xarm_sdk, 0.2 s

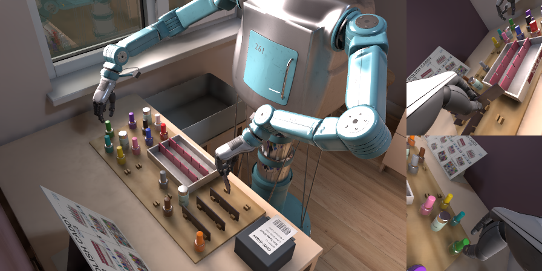R 537 -369 105, 5 1 -100, 92 39 5, 17, tips 15 24 125, 15 69 126, 7 43 74. L 387 103 104, 8 -3 -100, -93 35 -9, 0, tips 15 -41 125, 16 -55 125, 6 -45 62. Base. Camera 947 677 922, -49 -59 -64, -78 63 1
right.set_servo_cartesian([536.7, -369.0, 105.4, 177.1, 0.3, 112.7])
right.set_gripper_position(147)
right.move_thumb(14.7, 24.3, 124.7)
right.move_index(14.8, 68.8, 126.0)
right.move_middle(6.6, 43.1, 74.0)
left.set_servo_cartesian([386.9, 103.4, 104.2, -175.0, 0.2, -110.7])
left.set_gripper_position(0)
left.move_thumb(15.1, -41.2, 124.6)
left.move_index(16.2, -54.5, 125.4)
left.move_middle(6.3, -45.0, 62.3)
base.move(0.0, 0.0, 0.0)

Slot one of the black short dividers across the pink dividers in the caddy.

right.set_servo_cartesian([536.8, -369.0, 105.3, 177.1, 0.3, 112.7])
right.set_gripper_position(145)
right.move_thumb(14.8, 24.2, 124.8)
right.move_index(15.0, 68.0, 126.0)
right.move_middle(6.6, 43.2, 74.3)
left.set_servo_cartesian([394.7, 71.7, 104.0, -174.7, 0.2, -128.7])
left.move_thumb(16.1, -49.7, 121.4)
left.move_index(17.4, -46.0, 122.5)
left.move_middle(6.3, -44.9, 62.1)
base.move(-0.1, 0.1, 0.0)
